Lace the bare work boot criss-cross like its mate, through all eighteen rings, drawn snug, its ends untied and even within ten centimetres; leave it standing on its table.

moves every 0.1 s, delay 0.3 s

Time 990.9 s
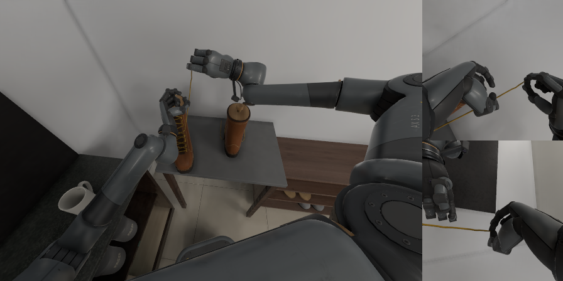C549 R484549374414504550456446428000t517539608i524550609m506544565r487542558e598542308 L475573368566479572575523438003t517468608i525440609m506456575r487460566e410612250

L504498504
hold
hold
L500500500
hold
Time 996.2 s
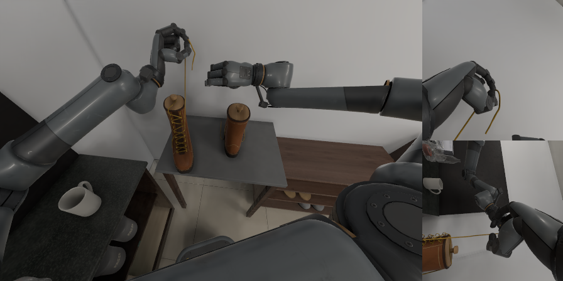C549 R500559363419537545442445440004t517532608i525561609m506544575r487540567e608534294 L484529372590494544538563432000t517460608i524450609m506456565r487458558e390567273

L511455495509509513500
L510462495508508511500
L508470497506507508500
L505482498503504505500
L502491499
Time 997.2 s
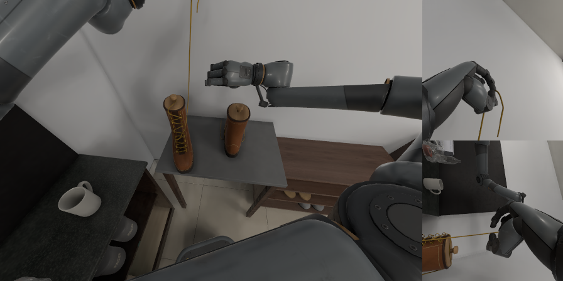C549 R500559363419537545442445440004t517532608i525561609m506544575r487540567e608534294 L493496367596518521496583445000t517460608i524450609m506456565r487458558e395543281

hold
hold
hold
hold
hold
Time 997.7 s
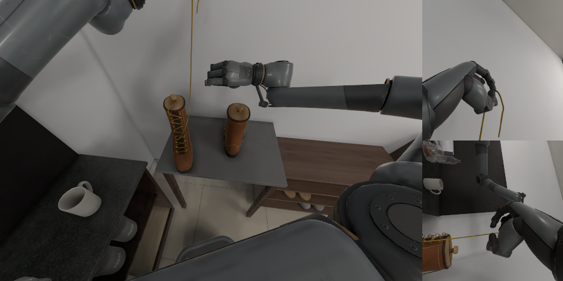C549 R500559363419537545442445440004t517532608i525561609m506544575r487540567e608534294 L493496367596518521496583445000t517460608i524450609m506456565r487458558e395543281

hold
hold
hold
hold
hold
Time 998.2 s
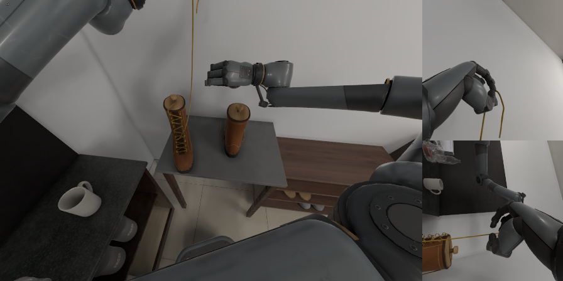C549 R500559363419537545442445440004t517532608i525561609m506544575r487540567e608534294 L493496367596518521496583445000t517460608i524450609m506456565r487458558e395543281

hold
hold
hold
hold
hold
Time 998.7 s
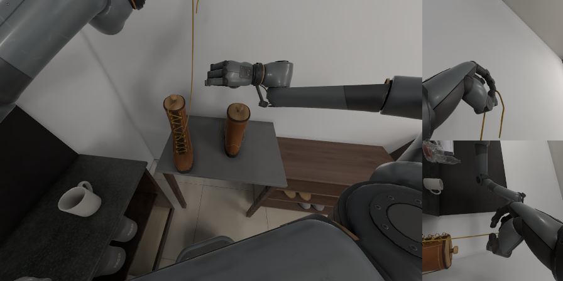C549 R500559363419537545442445440004t517532608i525561609m506544575r487540567e608534294 L493496367596518521496583445000t517460608i524450609m506456565r487458558e395543281

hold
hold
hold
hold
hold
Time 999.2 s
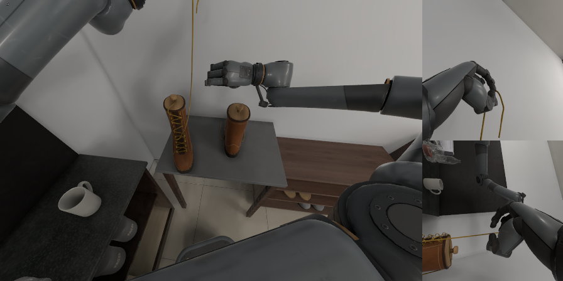C549 R500559363419537545442445440004t517532608i525561609m506544575r487540567e608534294 L493496367596518521496583445000t517460608i524450609m506456565r487458558e395543281

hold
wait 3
L500499500
L500497500
L500495499
L500494499
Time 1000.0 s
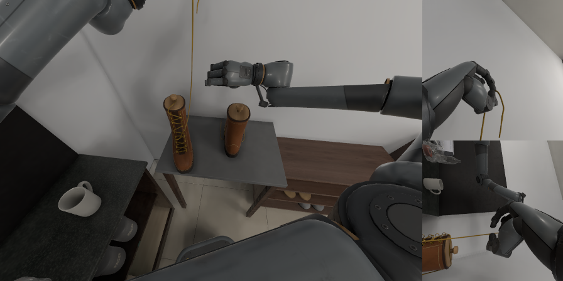C549 R500559363419537545442445440004t517532608i525561609m506544575r487540567e608534294 L493496367596518521496583445000t517460608i524450609m506456565r487458558e395543281

L500493500
L500494500
L500495500
L499494500
L499494499
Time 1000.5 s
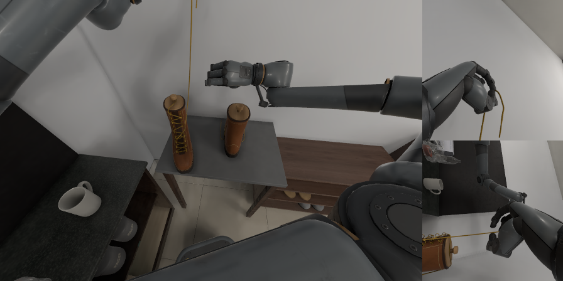C549 R500559363419537545442445440004t517532608i525561609m506544575r487540567e608534294 L493494367596518521496584445000t517460608i524450609m506456565r487458558e396542281

L500494499
L500494499
L500494499
L500494500
L500494500
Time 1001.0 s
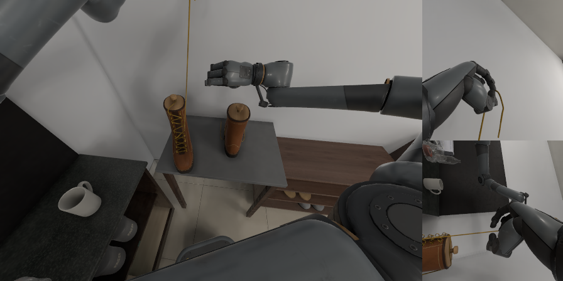C549 R500559363419537545442445440004t517532608i525561609m506544575r487540567e608534294 L493490367596518521496583445000t517460608i524450609m506456565r487458558e396539281

L500494499
L500494499
L500493499
L500493499
L500500499
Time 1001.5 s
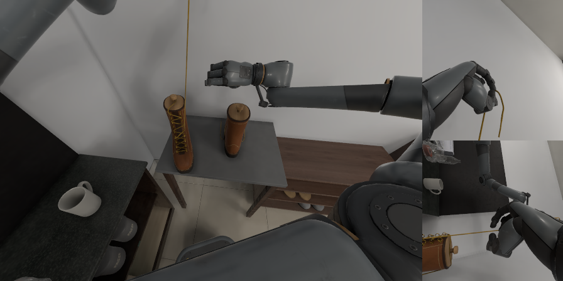C549 R500559363419537545442445440004t517532608i525561609m506544575r487540567e608534294 L493488367596518521496583445000t517460608i524450609m506456565r487458558e396537281

Li500504498
hold
L500500500
hold
hold
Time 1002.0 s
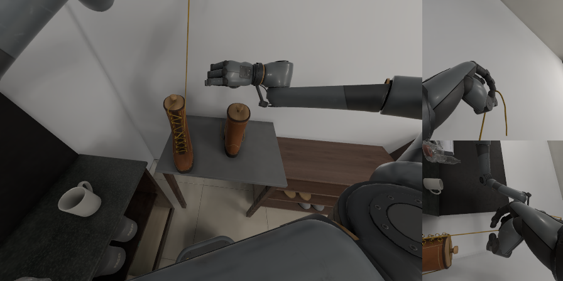C549 R500559363419537545442445440004t517532608i525561609m506544575r487540567e608534294 L493486367596518521497583445000t517461608i524450608m506456565r487458558e397537281

hold
hold
hold
L504507502
L509515505
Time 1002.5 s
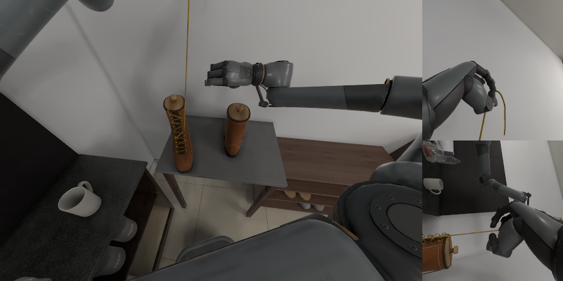C549 R500559363419537545442445440004t517532608i525561609m506544575r487540567e608534294 L493487367596518521496583445000t517461608i524450608m506456565r487458558e397537281

L516526510
L521536513
L521543514
L517545513
L505546510
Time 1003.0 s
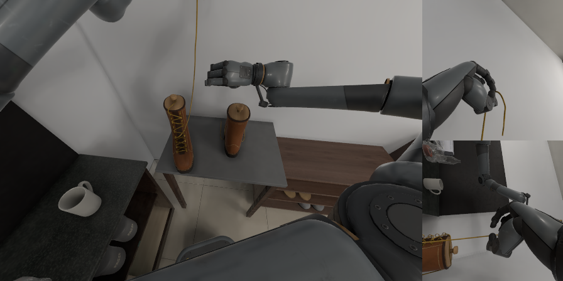C549 R500559363419537545442445440004t517532608i525561609m506544575r487540567e608534294 L497493369596518521496584445000t517461608i524450608m506456565r487458558e399541284

L493548506e505545498
L484549504e502547491
L480549503e504549488
R498501500 L478550502e506548485
R496503502 L479549502e508544484
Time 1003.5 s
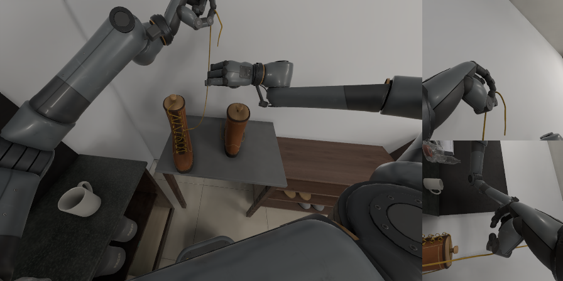C549 R500559363419537545442445440004t517532608i525561609m506544575r487540567e608534294 L502518375596518521496583445000t517461608i524450608m506456565r487458558e404561287

R493506503 L480545503500500499500e508536485
R490509504 L481541503
R488509505 L483533501
R487509505 L486525500
R488509504 L487519500
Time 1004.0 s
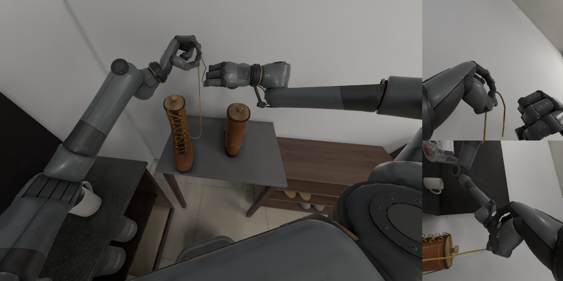C549 R498560364419537545442445440004t517532608i525561609m506544575r487540567e607534296 L491545377596518522497583445000t517461608i524450608m506456565r487458558e407585279

R489509504 L489515499
R492507503 L492510499
R495504502 L495507500
L498503500
R500500500
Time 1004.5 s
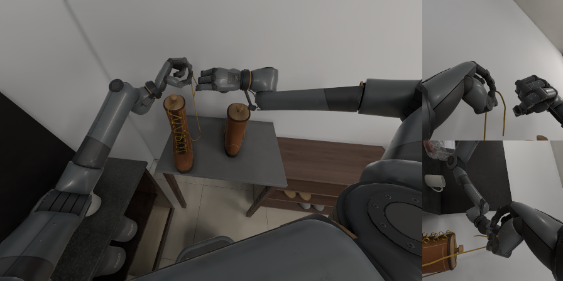C549 R492566367418537545442445440004t517532608i525561609m506544575r487540567e603537301 L483558377596518522497583445000t517461608i524450608m506456565r487458558e410594274

hold
R500500500
hold
hold
hold
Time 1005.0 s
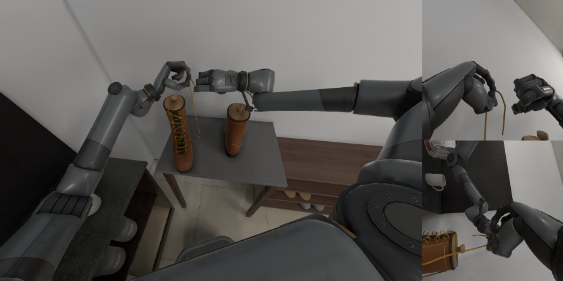C549 R490567368419537545442445440004t517532608i525561609m506544575r487540567e602538303 L482560377596518522497583445000t517461608i524450608m506456565r487458558e410595274

hold
hold
hold
hold
hold
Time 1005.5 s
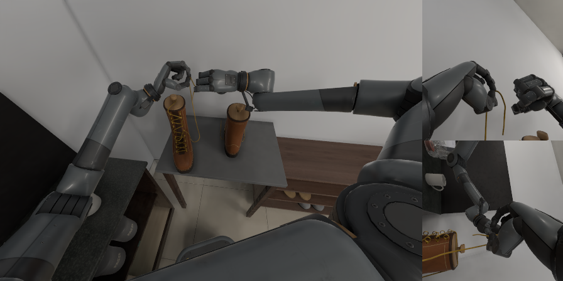C549 R490567368419537545442445440004t517532608i525561609m506544575r487540567e602538303 L482560377596518522497583445000t517461608i524450608m506456565r487458558e410595274

hold
hold
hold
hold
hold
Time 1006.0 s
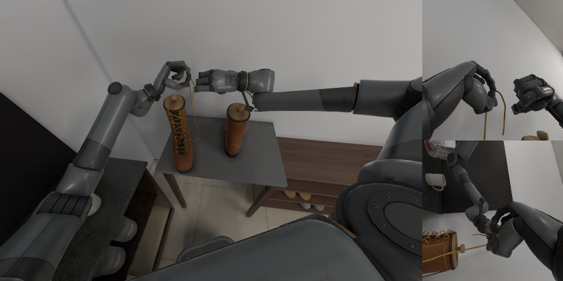C549 R490567368419537545442445440004t517532608i525561609m506544575r487540567e602538303 L482560377596518522497583445000t517461608i524450608m506456565r487458558e410595274

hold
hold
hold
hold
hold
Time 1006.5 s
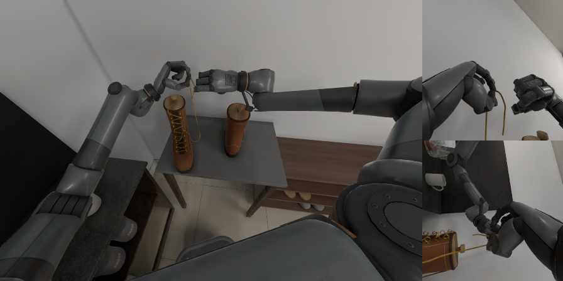C549 R490567368419537545442445440004t517532608i525561609m506544575r487540567e602538303 L482560377596518522497583445000t517461608i524450608m506456565r487458558e410595274

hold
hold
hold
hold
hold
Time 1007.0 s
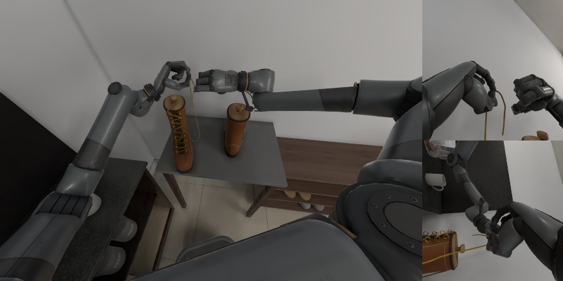C549 R490567368419537545442445440004t517532608i525561609m506544575r487540567e602538303 L482560377596518522497583445000t517461608i524450608m506456565r487458558e410595274

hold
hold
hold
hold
R499500500499502501500
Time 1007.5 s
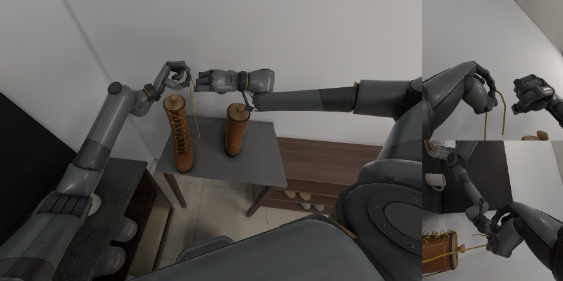C549 R490567368419537545442445440004t517532608i525561609m506544575r487540567e602538303 L482560377596518522497583445000t517461608i524450608m506456565r487458558e410595274

R499500500498505504500
R499500499496509507500
R499501499495511509500
R498501499494512510500
R498501500493514510500e507506493
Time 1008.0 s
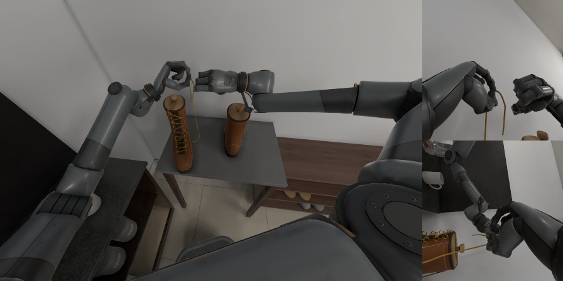C549 R490567368419535547441443443004t517532608i525561609m506544575r487540567e603539302 L482560377596518522497583445000t517461608i524450608m506456565r487458558e410595274

R497502500493514510500
R497501499493513511500
R496501500494512510500
R495502503495511508500
R494503505496508505500
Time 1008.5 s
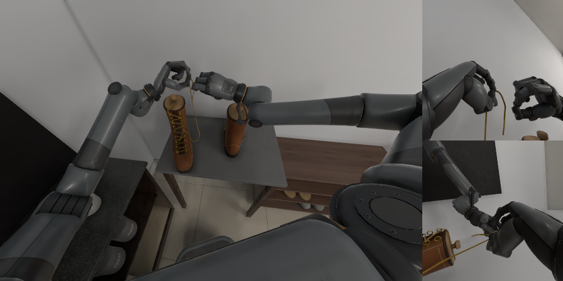C549 R489567369427528562442427464004t517532608i525561609m506544575r487540567e606543299 L482560377596518522497583445000t517461608i524450608m506456565r487458558e410595274

R492503507498504503500
R493502507500502501500
R495501505500501500500
R498500503
L500500499
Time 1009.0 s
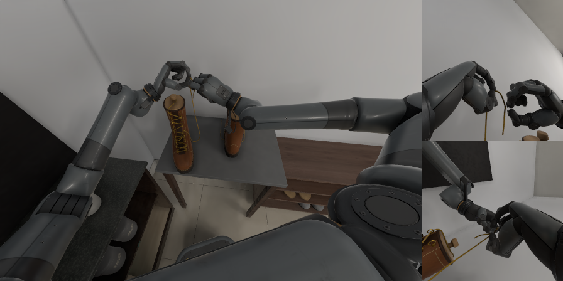C549 R487569371434524571448417480004t517532608i525561609m506544575r487540567e605547301 L482560377596518522497583445000t517461608i524450608m506456565r487458558e410595274

hold
hold
hold
Rt500504500i500497500
Rt500506500i499495500
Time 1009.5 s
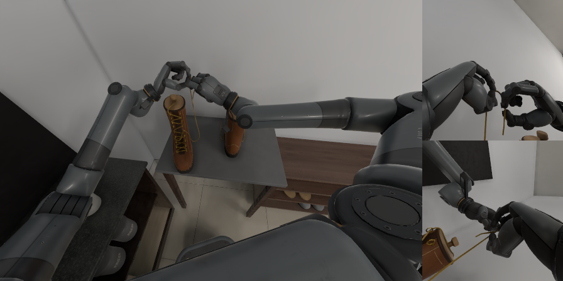C549 R485569372435524572448417480004t517532608i525561609m506544575r487540567e603548303 L482560377596518522497583445000t517461608i524450608m506456565r487458558e410595273

hold
Rt500504500i499495500
Rt500503500i499495500
Rt500503500i499495500
Rt500504500i499495500
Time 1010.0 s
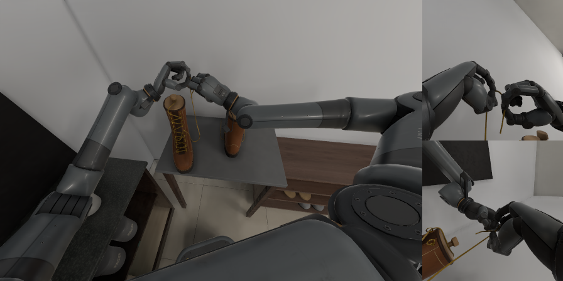C549 R485569372435524572448417480000t517537608i525557609m506544575r487540567e604548303 L482560377596518522497583445000t517461608i524450608m506456565r487458558e410595273

Rt500505499i499495498
Rt500502499i500498499
Rt501505497i500495497m500500498r500500498
Rt501506496i500494496m500500497r500500497
Rt501506497
Rm500500497r500500497
R499499498m500500497r500500497
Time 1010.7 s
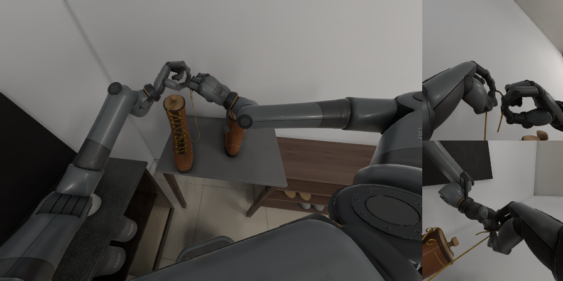C549 R485569372435524572448417481000t517538609i524552610m506544575r487540567e604548303 L482560377596518522497583445000t517461608i524450608m506456565r487458558e410595273

R498498496m500500497
R497497495m500500497r500500497
R497497495m500500497
R498497496m500500497r500501497
Rm500500497
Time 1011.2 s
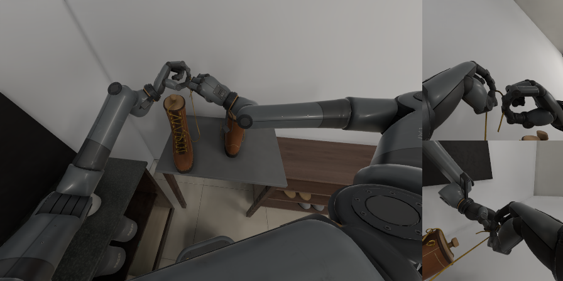C549 R485569372435524572448417481000t517539608i524552610m506544570r487540562e604547303 L482560377596518522497583445000t517461608i524450608m506456565r487458558e410595273

hold
Rr500501499
hold
Rm500501500
hold
